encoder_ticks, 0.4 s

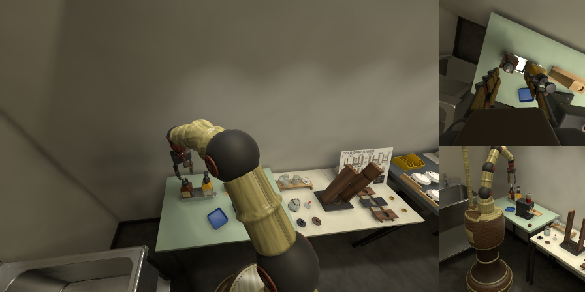R joints -30 26 16 81 0 53 5, 615 332 1048, 6 2 -100, 43 -90 0, 60. Torso joints 248. Base. Camera 63 190 1745, 73 -7 -68, -9 -100 0
1711,2339,2233,2970,2043,2653,2101,60,248,0,0,2048

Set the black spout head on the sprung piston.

1788,2193,2273,3106,2070,2513,1851,45,247,0,0,2048
